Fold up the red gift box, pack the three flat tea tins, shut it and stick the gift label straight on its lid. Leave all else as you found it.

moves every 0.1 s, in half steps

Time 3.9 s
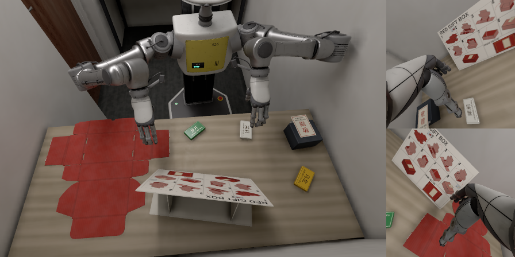C561 R456675348500600500514500401104t509490633i525612635m507613635r489613631e380661405 L553666362500600500486500599103t509510633i525388635m506387635r489387631e633634416

R501498502 L501498502
R501496502 L501496502
R501488502e503492497 L502488504e499492498
R502478504e503480497 L502478504e499482498
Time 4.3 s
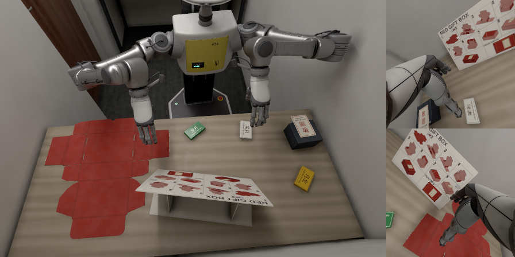C561 R456673348500600500514500401104t509490633i525612635m507613635r489613631e380660405 L553664362500600500486500599103t509510633i525388635m506387635r489387631e632634416

R503468503e501470497 L502468504e501472497
R502460504e503464497 L501460502e499464498
R501450502e505458496 L503452501e499458498
R501442502e504454494 L503444501e498454501
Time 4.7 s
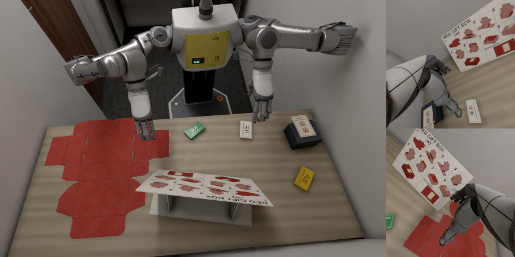C561 R456664348500600500514500401104t509490633i525612635m507613635r489613631e380652405 L553655362500600500486500599103t509510633i525388635m506387635r489387631e632626416

R503448503e504456494 L502448504e499458498
R502452504e503458497 L502452504e499458498
R501456502e501458497 L501456502e499460498
R501458502e501460497 L501458502e499462498
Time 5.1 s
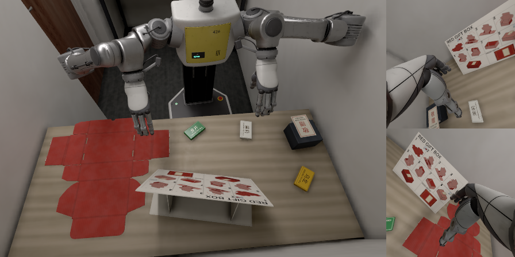C561 R456655348500600500514500401104t509490633i525612635m507613635r489613631e381643404 L553646362500600500486500599103t509510633i525388635m506387635r489387631e632616417

R501458502e503462497 L502458504e499462498
R502458504e503462497 L502458504e499462498
R502458504e503462497 L502460504e499462498
R501460502e501462497 L501460502e501464497
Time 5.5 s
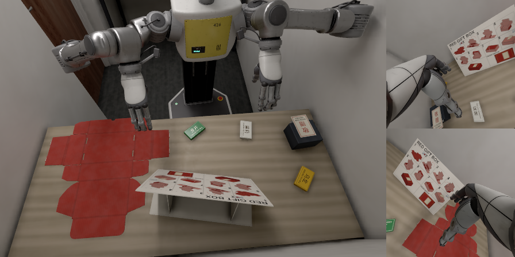C561 R456646348500600500514500401104t509490633i525612635m507613635r489613631e381634404 L553637362500600500486500599103t509510633i525388635m506387635r489387631e632607417

R501458502e503462497 L503458501e499462498
R502458504e503462497 L503458501e499462498
R503458503e503462497 L502460504e499464498
R503460503e503464497 L502462504e499466498
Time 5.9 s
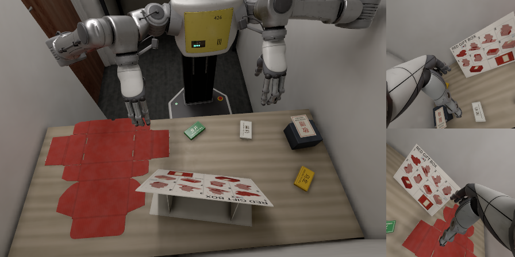C561 R456637348500600500514500401104t509490633i525612635m507613635r489613631e381625404 L553629362500600500486500599103t509510633i525388635m506387635r489387631e632599417

R501462502e503466497 L502462504e499466498
R501462502e501466497 L501462502e501466497
R501458502e503462497 L501458502e499462498
R502460504e503464497 L502460504e499464498
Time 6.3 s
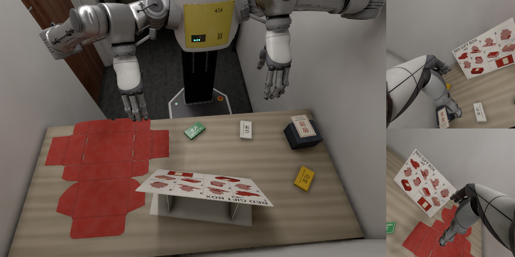C561 R456629348500600500514500401104t509490633i525612635m507613635r489613631e381617404 L553620362500600500486500599103t509510633i525388635m506387635r489387631e632591417

R502460504e503464497 L502460504e499466498
R502462504e503466497 L502462504e501468497
R501460502e503464497 L503460501e501466497
R501460502e503464497 L502460504e501464497
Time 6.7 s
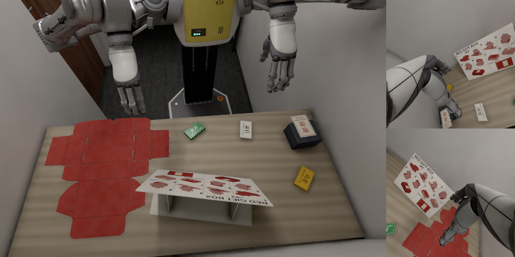C561 R456622348500600500514500401104t509490633i525612635m507613635r489613631e381609404 L553613362500600500486500599103t509510633i525388635m506387635r489387631e632583417

R503460503e503464497 L502462504e501464497
R503468503e501466497 L502468504e501468497
R502478504e499474498 L503478501e501476497
R502488504
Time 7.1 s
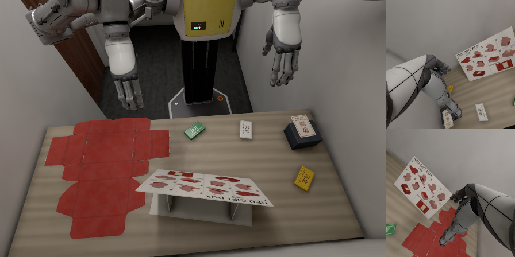C561 R456616348500600500514500401104t509490633i525612635m507613635r489613631e380602405 L553607362500600500486500599103t509510633i525388635m506387635r489387631e633576416

R501494502 L501496502
L502498504
hold
hold
hold
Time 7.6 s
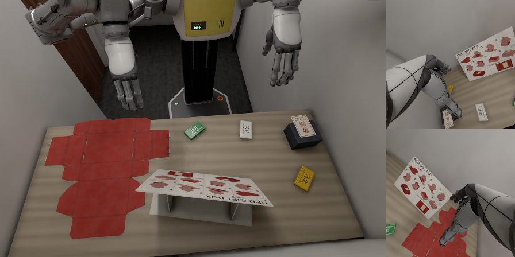C561 R456616348500600500514500401104t509490633i525612635m507613635r489613631e380602405 L553607362500600500486500599103t509510633i525388635m506387635r489387631e633575416

R506498504499500498500
R515504505501500493500
R530512505507500484500
R546518507510500472500e503524492
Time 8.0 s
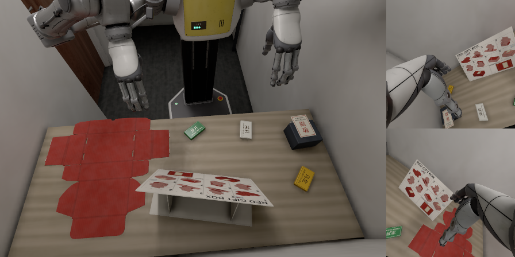C561 R460618349508600503515502401104t509490633i525612635m507613635r489613631e381604404 L553607362500600500486500599103t509510633i525388635m506387635r489387631e633575416

R563524511514500460500e500532496
R578526518520502449500e505542491
R592522525528506437500e507554491
R599514527539510426500e506566493
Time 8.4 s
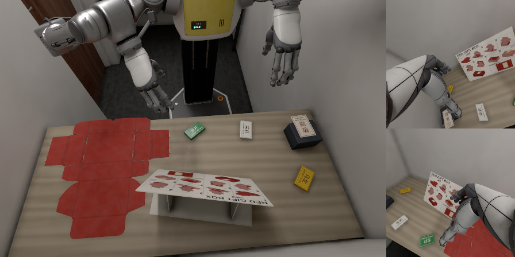C561 R479622353546587519515513402104t509490633i525612635m507613635r489613631e381611403 L553607362500600500486500599103t509510633i525388635m506387635r489387631e633575416

R600500528550516415500e507574497
R591484523561522406500e506586504
R578462516573528399500e506592510
R557440503588532393500e507598517
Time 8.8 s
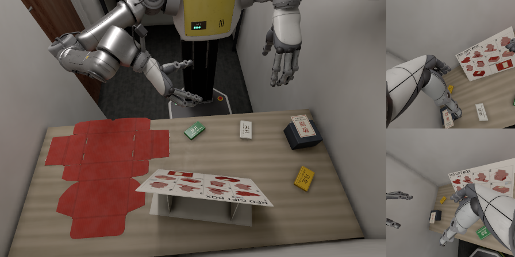C561 R499615357591525534519548414104t509490633i525612635m507613635r489613631e382628403 L553607362500600500486500599103t509510633i525388635m506387635r489387631e633575416

R532412489605532386500e510592520
R500394474620528382500e513588521
R469388454632522379500e515580520
R440408432643514379500e516574519
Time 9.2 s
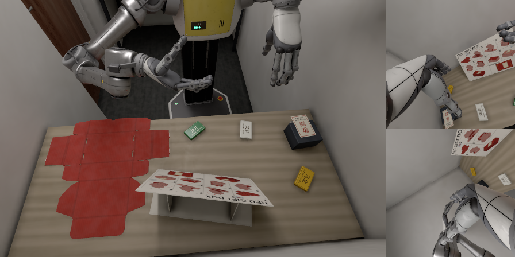C561 R496590348574433494562571466104t509490633i525612635m506613635r489613631e384644408 L553607362500600500486500599103t509510633i525388635m506387635r489387631e633575417

R419450412652508380500
R409506399655502383500
R413564397657500387500
R427614406656498389500
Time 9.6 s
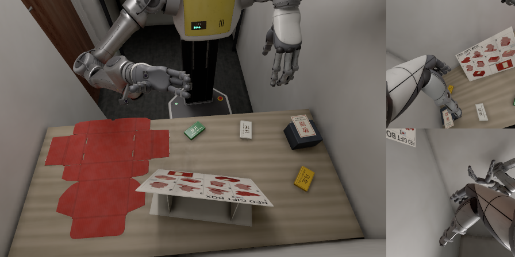C561 R476595323517451414598505517104t509490633i525612635m506613635r489613631e386656413 L553607362500600500486500599103t509510633i525388635m506387635r489387631e633575416

R448656430654500394500e523564530
R472684464651502400500e524562531
R494696500646504408500
R504692531636510421500
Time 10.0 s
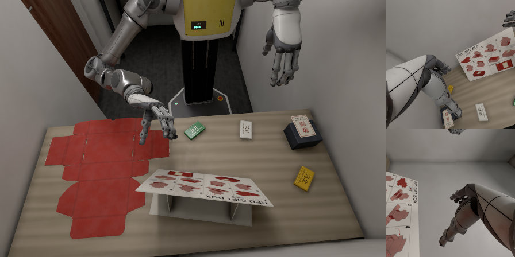C561 R471638317515547413575437479104t509490633i525612635m506613635r489613631e390668420 L553607362500600500486500599103t509510633i525388635m506387635r489387631e633575416

R497674551623520437500
R478646558604528453500e495522535
R456618557584536468500e483508537
R438590549563542481500e479500534
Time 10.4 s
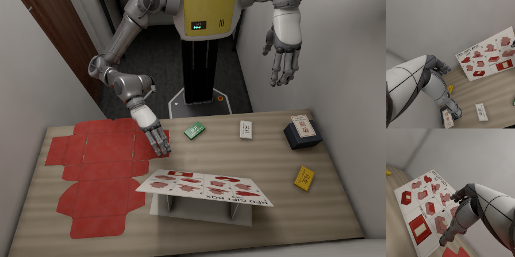C561 R465670330523588458544452424104t509490633i525612635m506613635r489613631e389674429 L553607362500600500486500599103t509510633i525388635m506387635r489387631e633575416

R430566541549542489500e480496532
R434550533537540496500e480494525
R443536525525534498500e484492519
R454524521517526500500e486494514
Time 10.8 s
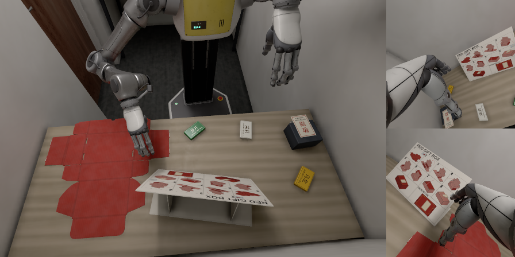C561 R453680336519595474520471407104t509490633i525612635m506613635r489613631e385674436 L553607362500600500486500599103t509510633i525388635m506387635r489387631e633575416

R467512515512518502500e492494507
R484504509505510502500e497496499
hold
hold
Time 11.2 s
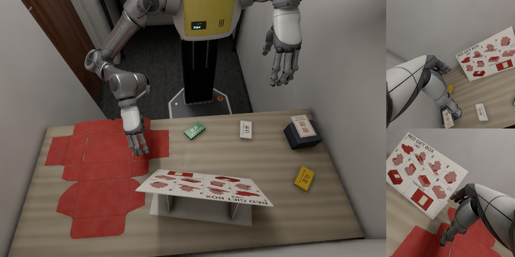C561 R448682338517596478512476404104t509490633i525612635m506613635r489613631e383673437 L553607362500600500486500599103t509510633i525388635m506387635r489387631e633575416

hold
R501498502
Re510510498
Re530532499
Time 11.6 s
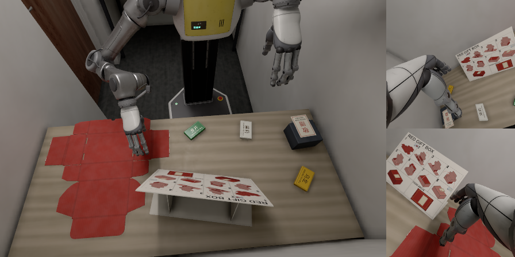C561 R448682338517596478512475404104t509490633i525612635m506613635r489613631e384674437 L553607362500600500486500599103t509510633i525388635m506387635r489387631e633575416

Re549550498
Re559558497
Re561554497
Re545536495
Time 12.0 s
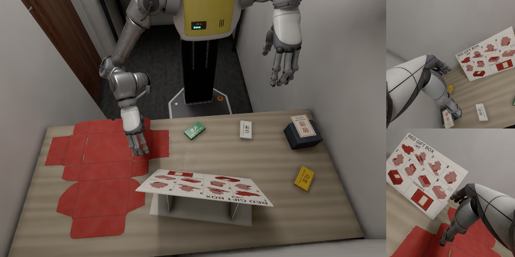C561 R448682338517596478512476404104t509490633i525612635m506613635r489613631e395685438 L553607362500600500486500599103t509510633i525388635m506387635r489387631e633575416

hold
hold
hold
B498496500
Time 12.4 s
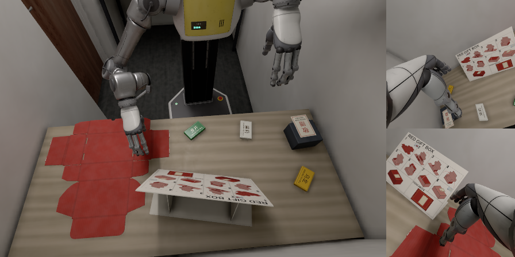C561 R448682338517596478512476404104t509490633i525612635m506613635r489613631e397687438 L553607362500600500486500599103t509510633i525388635m506387635r489387631e633575416

B494488498
B488476497
B482465496
B478456495
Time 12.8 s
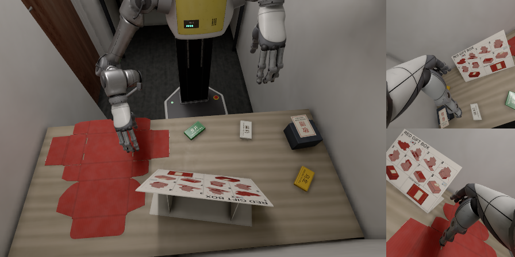C561 R435682343516596478512476404104t509490633i525612635m506613635r489613631e387686442 L541607365500600500487500599103t509510633i525388635m506387635r489387631e623575419

B474449493
B472445492
B471442492
B471442493
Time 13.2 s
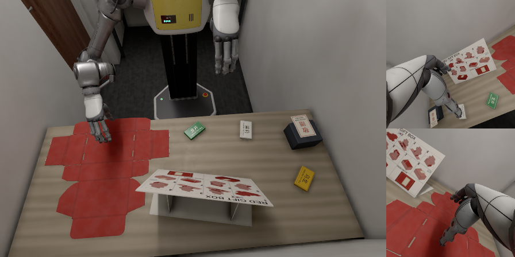C561 R406682353516596477509476403104t509490633i525612635m506613635r489613631e362686453 L512607373500600500489500599103t509510633i525388635m506387635r489387631e597575425

B472444493
B474449493
B478456494
B483466496
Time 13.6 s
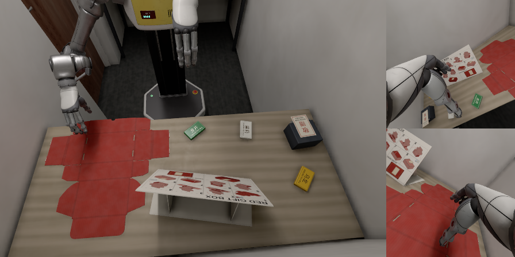C561 R381682363516596477508475403104t509490633i525612635m506613635r489613631e338687463 L487606381501600500491500600103t509510633i525388635m506387635r489387631e572575431

B488477497
B493487498
hold
hold
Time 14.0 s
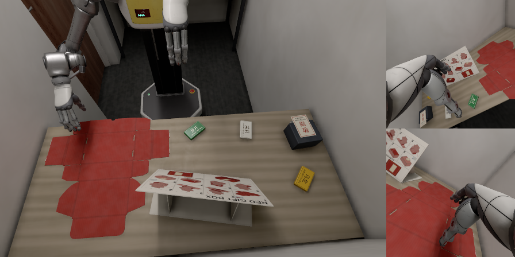C561 R376682365516596477507476403104t509490633i525612635m506613635r489613631e331687466 L482607382500600500491500600103t509510633i525388635m506387635r489387631e565575433

hold
hold
hold
hold
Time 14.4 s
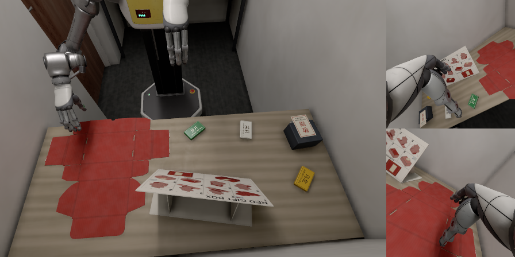C561 R376682365516596477507476403104t509490633i525612635m506613635r489613631e331687467 L482607382500600500491500600103t509510633i525388635m506387635r489387631e565575433

hold
hold
R486506486504500500500t500502501i500498501m500498500r500498500 L491536484t500498501i500502501m500502500r500502500
R470512473508500503500t500505501i500497501r500495500 L478572468503500501500t500495501i500503501r500505500
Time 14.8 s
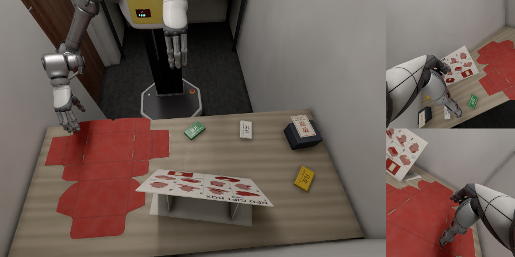C561 R374683363515597479507478403104t509491633i525611635m506612635r489612631e330686466 L481612380500600500491500600103t509509633i525389635m506388635r489388631e564577431

R460518466510500504500t500521504i499488503m500493501r500495500 L471592460t500479504i499512503m500507501r500505500
R460518465510500503500t500502500i500499500m500498500r500498500 L471590460503500503500t500498500i500501500m500502500r500502500
R462516466510500503500t500500499i500500499m500496500r500497500 L472590464t500500499i500500499m500504500r500503500
R464514469508502503500i501502498m500496499r500495500 L475588465501500502500i501498498m500504499r500505500
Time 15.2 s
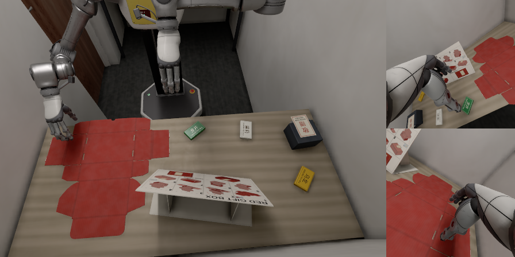C561 R366687355513598487508485401092t510498634i525606636m506607635r489607631e327681461 L475631371499600503491497600092t510502634i525393636m506393635r489393631e559589423

R464518469508502503500t500500499i500498499r500495500 L475590465501502502500t500500499i500502499r500505500e475558471
R463518468509500505500t500503500i500496500m500495500r500495500 L473590461502502504500t500498500i500504500m500505500r500505500e474558474
R465520467509500505500t501504500i500495500m500495500r500495500 L473588461t501496500i500505500m500505500r500505500e471556475
R466520469508500503500t501504500i500495500m500494500r500495500 L476590462501500502500i500505500m500505500r500505500
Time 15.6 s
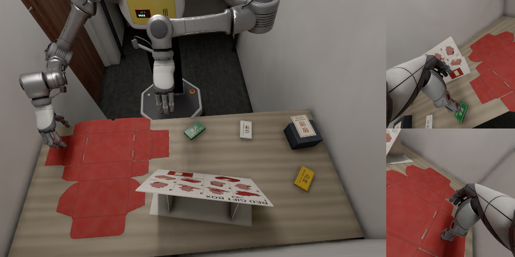C561 R358692348510599493508492401083t510501634i525601636m506600635r489600631e326677456 L469650363498600505492495600083t510499634i525399636m506400635r489400631e554600418

R466522470510500503500i500496500m500495500r500496500 L477588464501500502500t501497500i500504500m500505500r500505500
R466520469508502503500t501503500i500496500m500495500r500495500 L477588464502500504500t501497500i500505500m500505500r500505500
R468522468508502503500t501504500i500495500m500495500r500496500 L476588462t501497500i500505500m500505500r500504500
R468524470508500503500m500495500r500495500 L476588462t501495500i500505500m500505500r500504500e461558483
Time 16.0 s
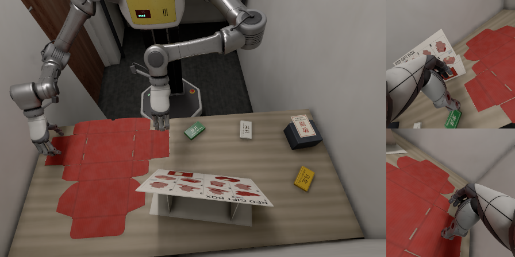C561 R350698341509600500508500400073t511505634i525595635m506594635r489595631e326674450 L463669354497600507492493599073t511495634i525405635m506406635r489406631e547613414

R469524472508500503500t501504500i500495500m500496500r500496500 L477588464501500502500i500505500m500505500r500504500e460554486
R470526473506500504500t501504500i500495500m500496500r500495500 L478588466502500504500t501495500i500505500m500505500r500505500e461554490
R473526472506500504500t501504500i500495500m500496500r500496500 L478586468i500505500m500504500r500504500
R474528474506500504500t501504500i500495500m500495500r500495500 L480584467499500503500t501495500i500505500m500504500r500505500
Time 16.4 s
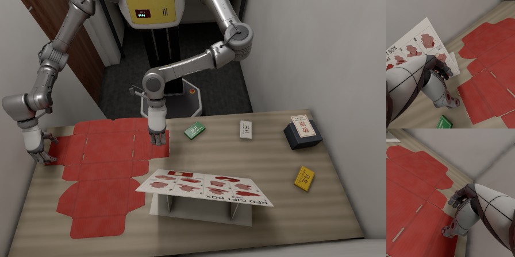C561 R343704335506600506508506400063t512510634i525590635m506589635r489589631e328670444 L458688347495600509493491599062t512490634i525411635m506412635r489411631e539624411

R478530477506502504500t501504500i500495500m500495500r500496500 L483584468501500502500i500505500m500504500r500504500
R480530478505502502500t501504500i500495500m500495500r500495500 L484582470t501496500i500505500m500505500r500505500
R484530481503500503500t501505500i500495500m500496500r500496500 L484580472499500503500t501496500i500505500m500504500r500504500e454546497
R488532486t501505500i500495500m500496500r500496500 L485576474499500503500t501496500i500504500m500504500r500504500
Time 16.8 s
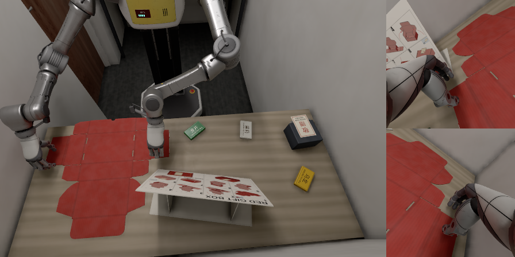C561 R339710331505599510507509401053t513514634i525584636m506583635r489584631e331668438 L455704341495599510493490599053t513486634i525417635m506417635r489416631e530634411

R492532490501500502500t501504500 L489570479t501496500
R495530493t501504500 L494564485t501496500
R498526496t500506500i500496500m500498500 L499548492t500497500i500502500
R502520499t501515498i500491499m500496499 L501528497t501487498i500508499m500504499
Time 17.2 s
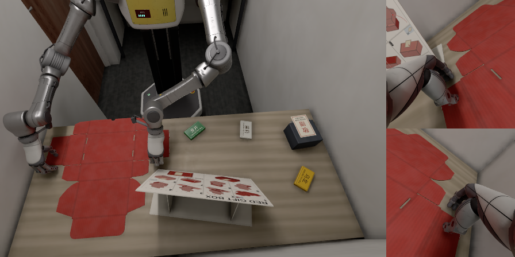C561 R338718328505599511507510401041t514522634i525579635m506580635r489581631e334669436 L453718337494599510493489599044t514480634i525420635m506419635r489418631e523642412

R502518504t500501500i500501500m500501500 L503518501t500498500i501500500m501500500
R502516504m500502500 L503516503i500498500m500499500
R503510503
L502506504i500497500m500498501
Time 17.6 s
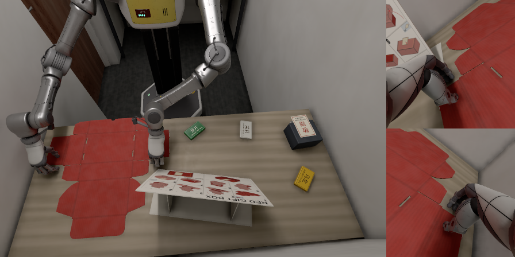C561 R338720329504599510507509401041t514522634i524579635m506579634r489581631e335670436 L453720337494599509493491599041t514479634i525421635m506420634r489418631e522645412

Rm501502501
Ri501503500 Li500497500
R502504506 L502504506i500497501m500498502
R501498523i501504501m500503502 L499500524i500497501
R499494541 L498496544503498501500m500498502e518498501
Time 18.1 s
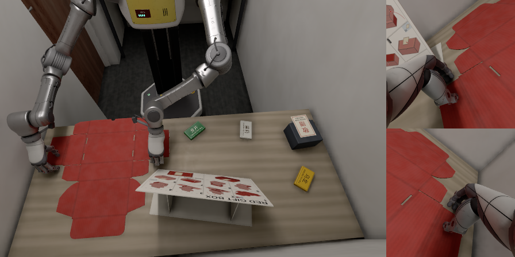C561 R338720331504599509507509401045t514521634i525582636m507582635r489581631e334671438 L452720339494599509493491599044t514479634i525418636m506418635r489418631e523645412

R498496544502498499500i500501500 L498498548
R497494536i499498500 L499496539i500501500
R499482520m500499500 L500484522
R505466511t500499500i500499500r500501500 L503464507m500501500
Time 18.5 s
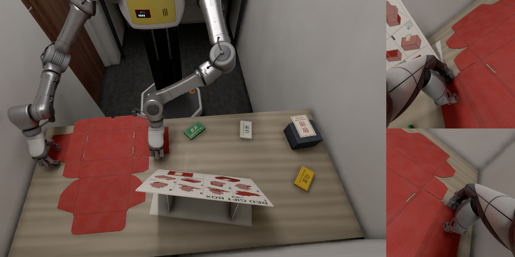C561 R337718337504599510508510401044t514521634i525581636m507582636r489581631e330672444 L452718345494599509492490599044t514479634i525419636m506418636r489419631e528644413

R519444531489500500500 L505422502502498506500m500501499
R536430561476500499500m500500499 L507386506503496514500m500501499e538444493
R547438589467502498500t500499500i500501500 L512370513507494527500e558440500
R555456599462502498500 L516380519510492541500e572460514
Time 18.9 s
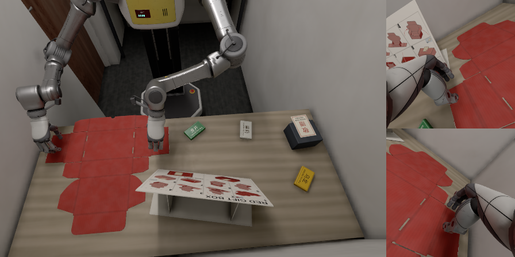C561 R344706349505600492507491401045t514520634i525581636m507582635r489582631e324677459 L453695347480597512490486599043t514479634i525419636m506419635r489419631e536635412

R558474600461500499500 L520402518511490549500e578486527
R557482598461500499500 L520426518511488554500e574502533
R557490598460500497500 L518444518512488556500e570520540
R554492597460500497500 L519454520514488555500
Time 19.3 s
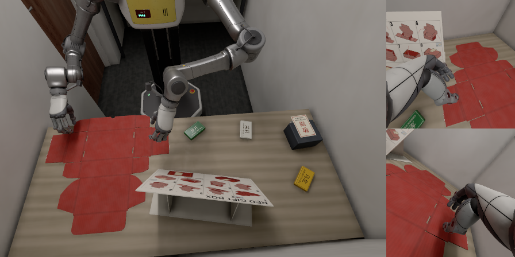C561 R356702368506593463507463407046t514520634i525582636m507582635r489582631e329691487 L455680351444581516490475596043t514479634i525419636m506419635r489419631e552634419

R554496595461500499500 L520462522514488555500
R553500593461500499500 L519470520510488552500
R553508588461500499500 L513484512506492532500
R552514585461500499500 L505494507503498512500
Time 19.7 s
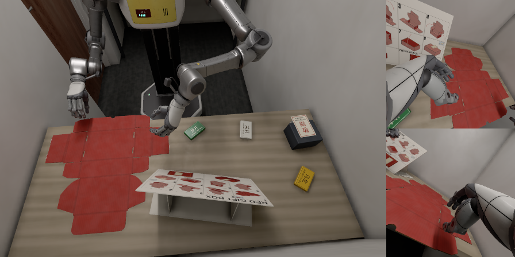C561 R367702386506579439506438422046t514520634i525582636m507582635r489582631e349700517 L457674354422561516492466594043t514479634i525419636m506419635r489419631e562642428

R552526580462500498500
R548540571465502499500
R544560555470502499500
R537574537476500499500
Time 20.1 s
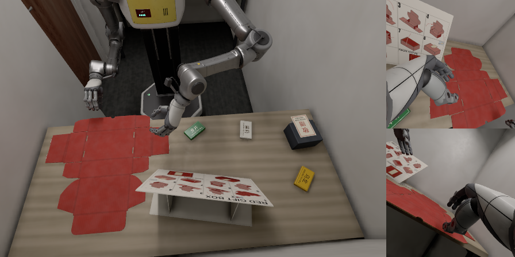C561 R376711399506562422505422438046t514520634i525582636m507582635r489582631e375701538 L457674354422560516493466594043t514479634i525419636m506419635r489419631e562642429

R526580515484498498500
R513574499491498499500
R504546494 L498498501
hold
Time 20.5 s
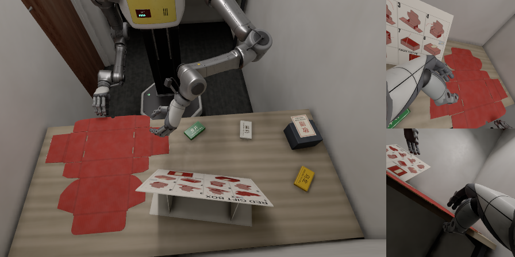C561 R379723398507557418505418443046t514520634i525582636m507582635r489582631e382702538 L457674354422560516493466594043t514479634i525419636m506419635r489419631e562642429

hold
R500500504
hold
hold
R500498500
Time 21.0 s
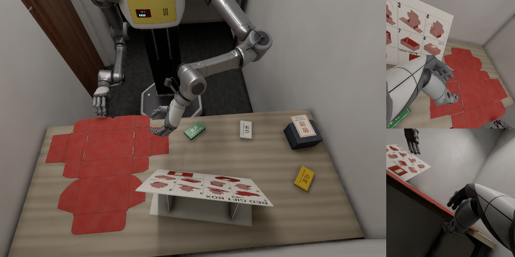C561 R379724399507557418505418443046t514520634i525582636m507582635r489582631e382701538 L457674354422560516493466594043t514479634i525419636m506419635r489419631e562642429

hold
R500496500 L499496503
hold
R499498503
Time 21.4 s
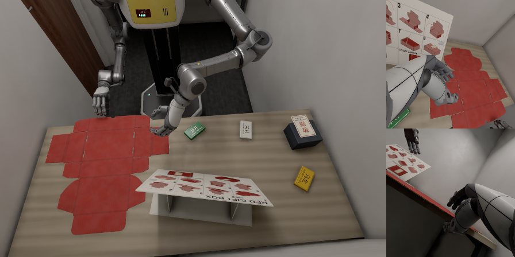C561 R379723398507557418505418443046t514520634i525582636m507582635r489582631e382702538 L457674354422560516493466594043t514479634i525419636m506419635r489419631e562642429

hold
hold
R501498487t500502500i500497500m500497500r500497500
R502498473t500508499i500495499m500498500r500495500
R502498467t500501500i500498500m500499500r500499500
